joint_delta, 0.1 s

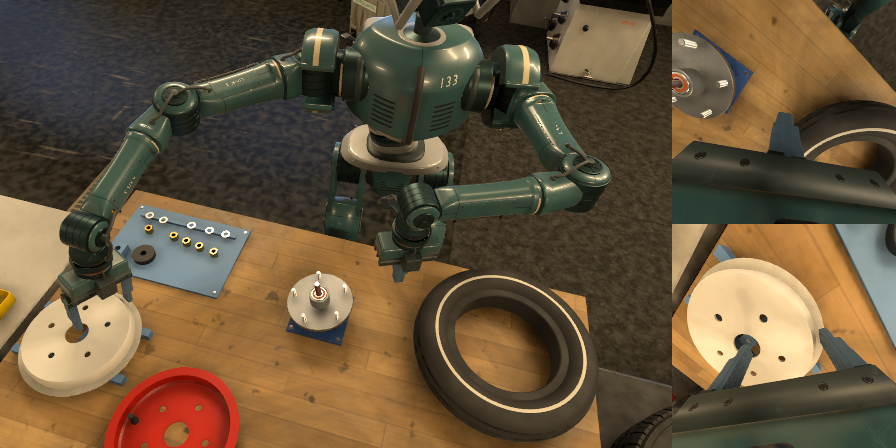R joints 92 58 -109 47 -81 67 114, 548 -590 59, 17 -11 -98, -79 57 -20, 94. L joints 92 13 -91 90 -87 89 -89, 445 -7 127, -1 -1 -100, -25 97 -1, 0. Torso joints 399. Base. Camera 981 -126 894, -65 -2 -76, -8 100 5

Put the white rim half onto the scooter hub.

R483495502492505486496500 L500500500500500500500501 B500500500
